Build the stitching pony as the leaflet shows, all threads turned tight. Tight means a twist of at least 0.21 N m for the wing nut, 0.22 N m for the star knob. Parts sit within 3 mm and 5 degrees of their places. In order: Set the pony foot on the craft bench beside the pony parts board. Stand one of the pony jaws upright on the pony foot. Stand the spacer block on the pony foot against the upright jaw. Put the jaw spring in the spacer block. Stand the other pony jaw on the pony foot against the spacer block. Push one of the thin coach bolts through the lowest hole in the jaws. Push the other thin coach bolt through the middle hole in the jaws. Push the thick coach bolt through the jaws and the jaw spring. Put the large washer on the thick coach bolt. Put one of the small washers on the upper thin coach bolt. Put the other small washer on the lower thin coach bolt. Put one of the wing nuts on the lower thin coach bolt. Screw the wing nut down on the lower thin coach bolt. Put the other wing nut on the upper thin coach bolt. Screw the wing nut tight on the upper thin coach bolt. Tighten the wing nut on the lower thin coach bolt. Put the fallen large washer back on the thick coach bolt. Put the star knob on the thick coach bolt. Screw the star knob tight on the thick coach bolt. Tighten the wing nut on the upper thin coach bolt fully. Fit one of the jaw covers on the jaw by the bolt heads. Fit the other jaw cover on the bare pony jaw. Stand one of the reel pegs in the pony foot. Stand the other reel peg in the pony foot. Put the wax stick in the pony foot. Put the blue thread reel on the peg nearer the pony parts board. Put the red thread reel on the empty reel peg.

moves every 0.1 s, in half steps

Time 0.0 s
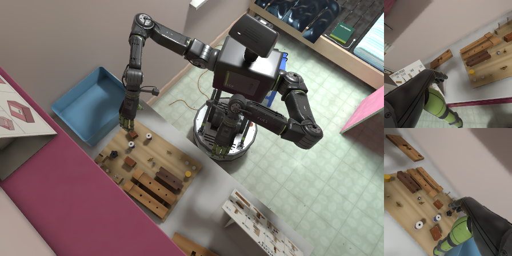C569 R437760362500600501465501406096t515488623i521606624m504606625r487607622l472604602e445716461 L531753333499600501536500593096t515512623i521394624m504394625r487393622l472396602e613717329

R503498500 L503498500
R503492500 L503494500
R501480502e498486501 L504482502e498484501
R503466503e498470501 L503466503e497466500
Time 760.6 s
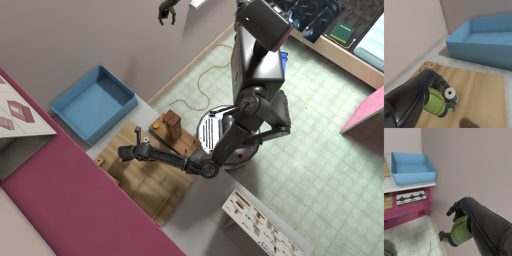C569 R468765513504594465400503497027t515518625i515576625m506544574r490540566l479539560e564715547 L420803339494594535598500518018t515477624i515430625m507456574r490460566l478461560e522760307

Li500505500
Lt500496500i500505500
Lt500496500i500503500
Lt500497499i500504499r500500499
Lt500493498i501508497m500500497r500500498l501500498
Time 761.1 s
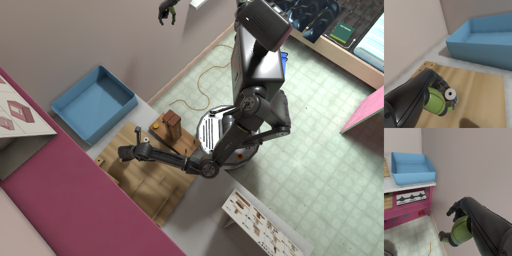C569 R468764513504594465400503497027t515518625i515576625m506544574r490540566l479539560e564715547 L420803339494594535598500518015t515475624i515434626m507456574r490460566l478461560e522760307

Lt501488497i502513496r500500497
Lm500500497r500500497l501500497
L503492500t501487497m500500497r500500497
L503480500m500500497r500500497l501500497
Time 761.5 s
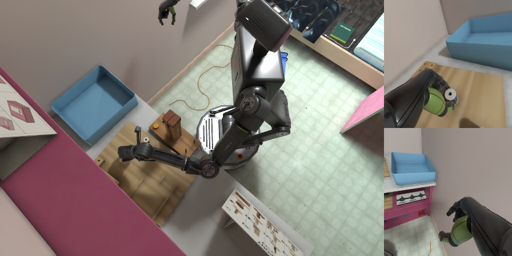C569 R468765513504594465400503497027t515518625i515576625m506544574r490540566l479539560e564715547 L420802339494594535598500518014t515474624i516435625m507456570r490460562l479461557e522760307

L501464498m500500497r500500497
L503448500
L522444491500506500500m500500497r500500497l500500498
L553446479500516500500
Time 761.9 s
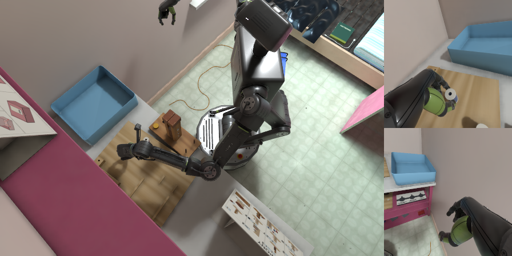C569 R467765513504594465400503497027t515518625i515576625m506544574r490540566l479539560e564715547 L423792338494594535599500515014t515474624i516435625m507456567r491460559l479460554e522756304

L578456468502526501500
L592466464500530500500m500500497r499499498l500499498
L597474463501532498500
L598476466501534498500e575452446
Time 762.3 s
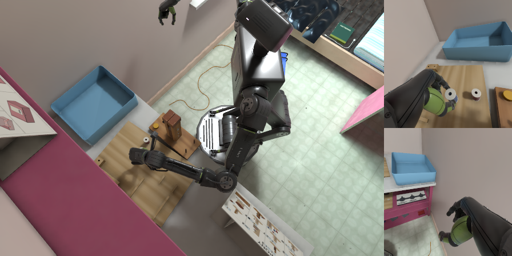C569 R468764513504594465400503497027t515518625i515576625m506544574r490540566l479539560e564715547 L442785330501594535600501493014t515474624i516435625m507456564r490460557l479459552e537750291

L599478471501534498500m500499499r500499499l500499499
L601480478501536498500
L600482490500538500500
L597486500500538500500r500498499
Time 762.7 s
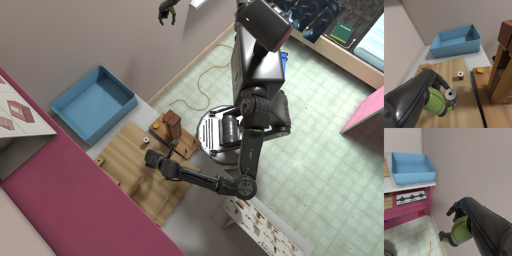C569 R468764513504594465400503497027t515518625i515576625m506544574r490540566l479539560e564716547 L464781326510594533594502467014t515474624i516435625m507455563r490459556l478459551e553737282

L594490510501538498500
L591490515501538498500
L589494521501536498500
L591502528501532498500
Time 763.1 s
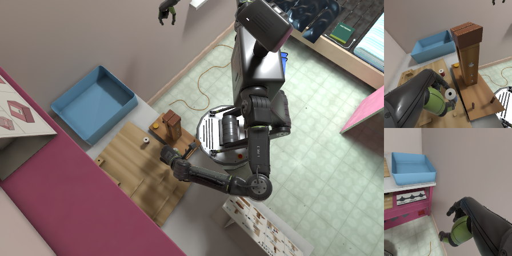C569 R468764513504594465400503497027t515518625i515576625m506544574r490540566l479539560e564716547 L483780330518594529582502443014t515474624i516435625m507455563r490457556l478459551e562720279

L581512532500524500500
L559518531
L536518525
hold
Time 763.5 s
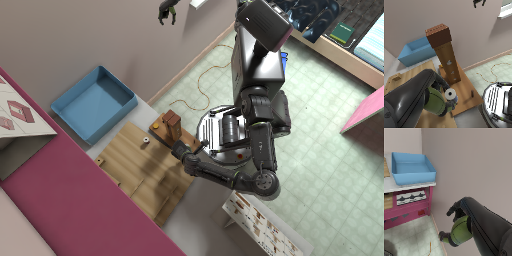C569 R468764513504594465400503497027t515518625i515576625m506544574r490540566l479539560e564716547 L494783335520594527578502437014t515474624i516435625m507455563r490457556l478459551e565708279

L503502500501500498500
hold
hold
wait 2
L499500502
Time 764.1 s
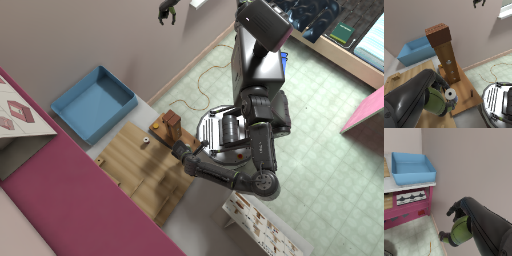C569 R468764513504594465400503497027t515518625i515576625m506544574r490540566l479539560e564715547 L494783335520594527578501437014t515474624i516435625m507455563r490457556l478459551e565708279

hold
hold
hold
L497504500
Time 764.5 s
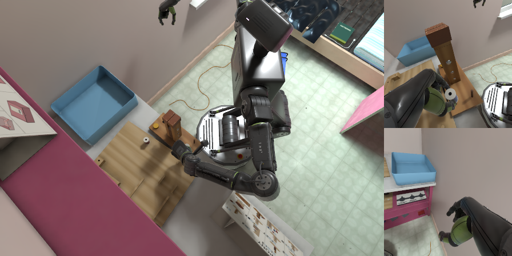C569 R468764513504594465400503497027t515518625i515576625m506544574r490540566l479539560e564715547 L494784335520594527578501437014t515474624i516435625m507455563r490457556l478459551e565709279

L493510500500500497500t502487497i501511497
L493508500
hold
hold
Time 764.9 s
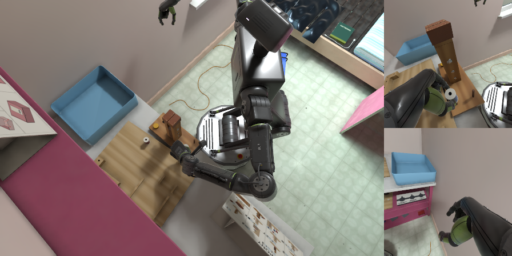C569 R468764513504594465400503497027t515518625i515576625m506544574r490540566l479539560e564715547 L493785335522594527578500437014t516474624i515435625m507455563r490457556l478459551e564712279

hold
L503502500
L503508500499502502500
L502512501
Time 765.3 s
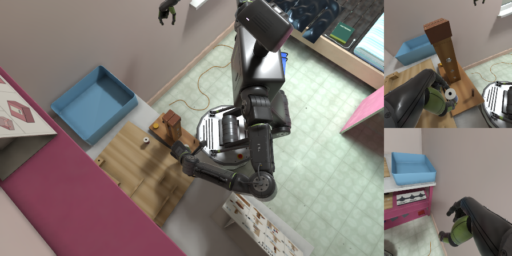C569 R468764513504594465400503497027t515518625i515576625m506544574r490540566l479539560e564715547 L493786335521594526577500436014t516474624i515435625m507455563r490457556l478459551e564712279

L502510501
L500504500
hold
hold
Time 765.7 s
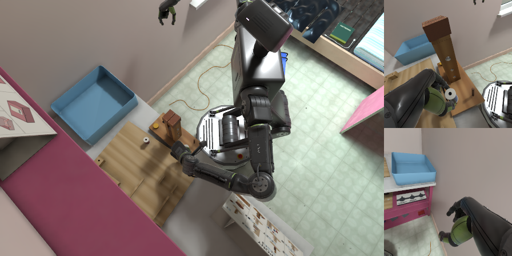C569 R468764513504594465400503497027t515518625i515576625m506544574r490540566l479539560e564715547 L493788336521594526577500436014t516474624i515435625m507455563r490457556l478459551e564714279

L501514498
L500528500
L500534500
L501534498
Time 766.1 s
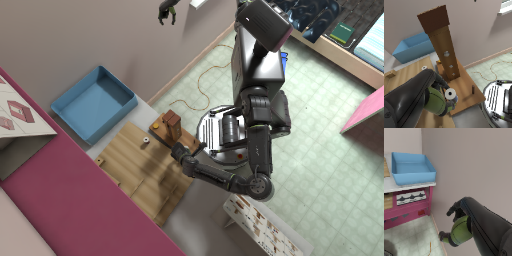C569 R468764513504594465400503497027t515518625i515576625m506544574r490540566l479539560e564715547 L493794335521594526577500436014t516474624i515435625m507455563r490457556l478459551e563717279

L501532498
L500528500
L500522500
L500514500
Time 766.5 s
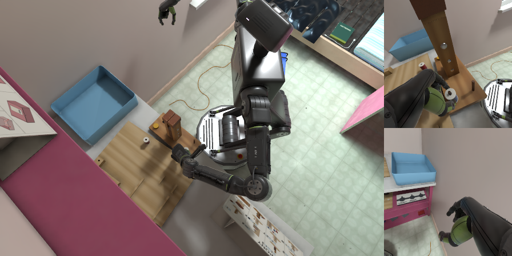C569 R468764513504594465400503497027t515518625i515576625m506544574r490540566l479539560e564715547 L493799335521594526577500436014t516474624i515435625m507455563r490457556l478459551e562723279

L500506500
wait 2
Lt500494499i501506499
Lt501500500i500501500
Lt500502500i500498500
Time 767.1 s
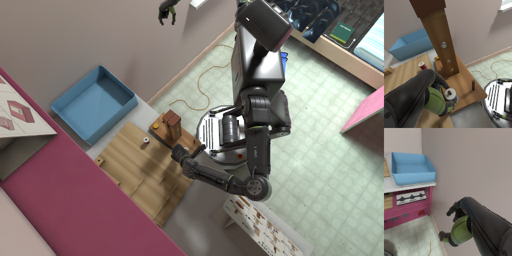C569 R468764513504594465400503497027t515518625i515576625m506544574r490540566l479539560e564715547 L493800335521594526577500436015t516474624i515434625m507455563r490457556l478459551e562723279

Lt500504500i500496500
Lt499508500i500491500m500501503r500501502l500501501
Li500491500m500501507r500502506l500501504
Lm500502507r500501504l500501503
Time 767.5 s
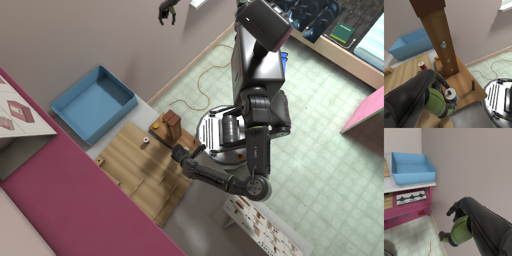C569 R468764513504594465400503497027t515518625i515576625m506544574r490540566l479539560e564715547 L493800335521594526577500436025t515481624i515426625m507456566r490458558l478459552e562723279

Lm500500506r500503504l501501505
Lm499500505r500501505l501501504
Ll501501504
Ll500500502
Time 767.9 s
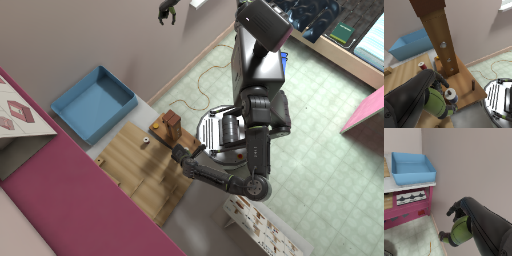C569 R468764513504594465400503497027t515518625i515576625m506544574r490540566l479539560e564715547 L493800335521594526577500436028t515483624i515423625m506456573r490460564l479461558e562723279

Lm500500501r500500502l500500502
L500486500l500500501
L501462498
L488442489
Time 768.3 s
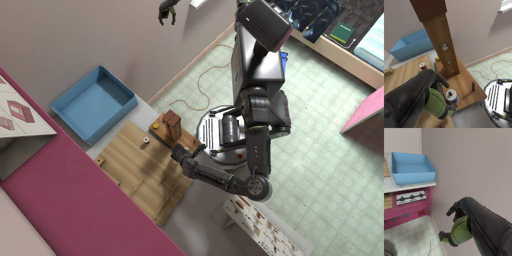C569 R468764513504594465400503497027t515518625i515576625m506544574r490540566l479539560e564715547 L493797335521594526577500436028t515483624i515423625m506457574r490460566l479461560e563720279

L465436474
L444444461
L429454457
L419466465
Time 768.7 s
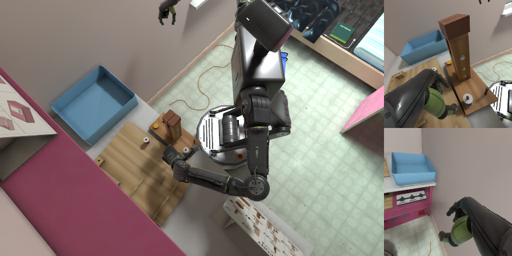C569 R468764513504594465400503497027t515518625i515576625m506544574r490540566l479539560e564715547 L482784328521594527577501436028t515483624i515423625m506457574r490460566l479461560e560727279

L411476476
L406486490499500502500e414578536
L402490497
L406496510496500502500
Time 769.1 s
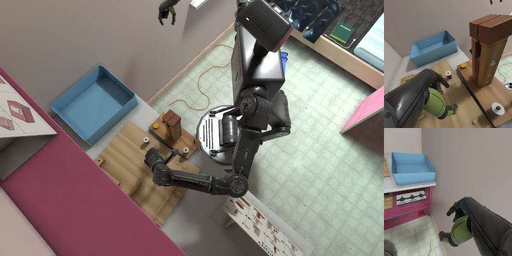C569 R468764512504594465400503497027t515518625i515576625m506544574r490540566l479539560e564715547 L462781325521594527577501436028t515483624i515423625m506457574r490460566l479461560e543744286

L413504530496500502500
L425510551496500505500
L437518568496500505500
L454528575
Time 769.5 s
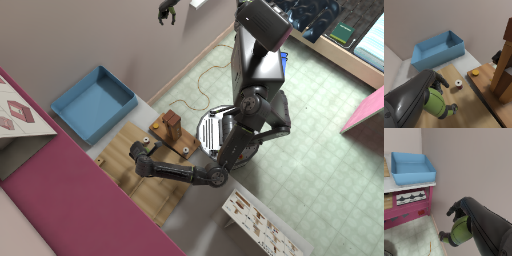C569 R468765513504594465400503497027t515518625i515576625m506544574r490540566l479539560e564715547 L445783335520595525577501436028t515483624i515423625m506457574r490460566l479461560e526750297

L470538577498500503500
L485544564
L498542546
L505530526
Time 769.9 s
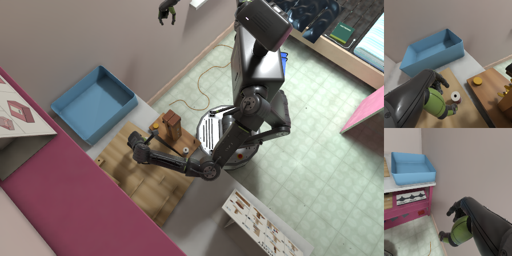C569 R468765513504594465400503497027t515518625i515576625m506544574r490540566l479539560e564715547 L441792349520595524577500436028t515483624i515423625m506457574r490460566l479461560e521755304

L504514511
hold
hold
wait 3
L502496497
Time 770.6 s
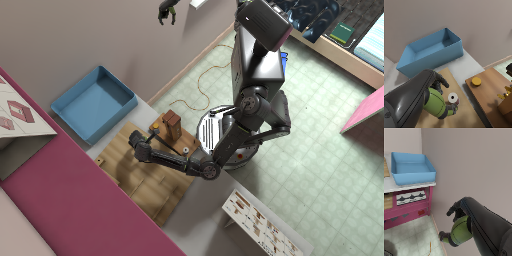C569 R468765513504594465400503497027t515518625i515576625m506544574r490540566l479539560e564715547 L441794351519595524577501436028t515483624i515423625m506457574r490460566l479461560e522757304

hold
hold
hold
L503514500500502500500
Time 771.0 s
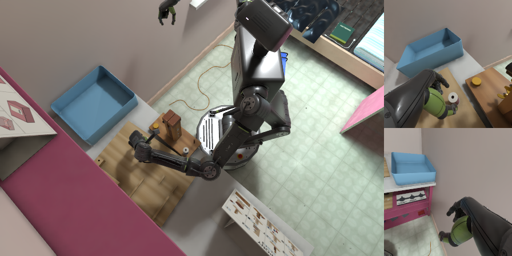C569 R468764513504594465400503497027t515518625i515576625m506544574r490540566l479539560e564715547 L441794351519595524577501436028t515483624i515423625m506457574r490460566l479461560e522756304

L502528501497502500500
L502532501
L503526500
L504522498
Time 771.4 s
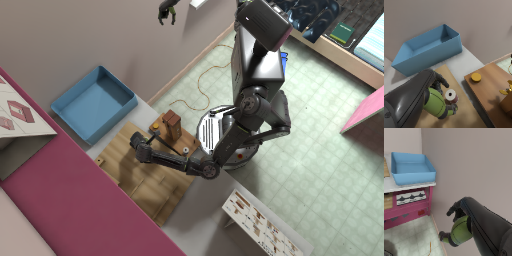C569 R468765513504594465400503497027t515518625i515576625m506544574r490540566l479539560e564715547 L442801351520595523576500435028t515483624i515423625m506457574r490460566l479461560e522759305

L503518500
hold
L501502498
hold
hold
